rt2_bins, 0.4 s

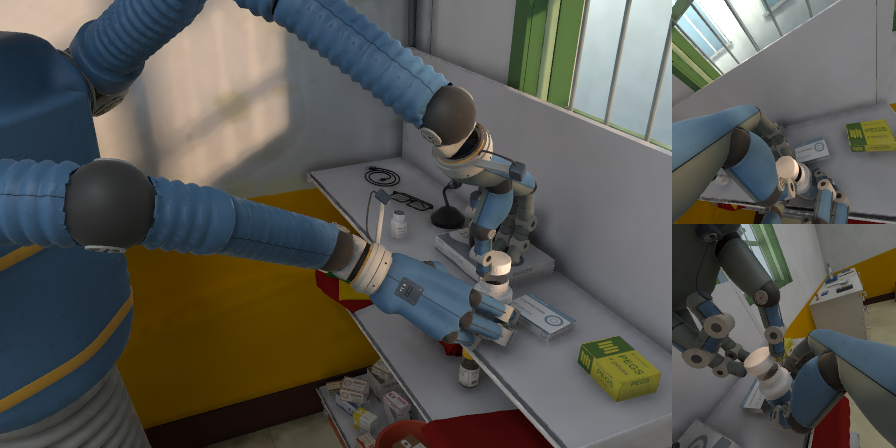R 838 321 51, 47 67 -57, 82 -57 0, 58, tips 26 31 198, 42 116 200, 11 116 199, -19 65 102. L 841 330 161, 0 0 -100, -34 -94 0, 44, tips 26 -38 198, 42 -108 199, 10 -109 199, -18 -69 90. Camera 968 -629 710, -36 81 -46, 92 40 -2

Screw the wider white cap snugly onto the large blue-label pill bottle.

0 128 128 128 128 128 128 184 129 129 128 128 126 128 128 126 128 128 129 123 130 129 114 129 128 139 206 128 128 128 128 128 128 128 128 128 128 128 128
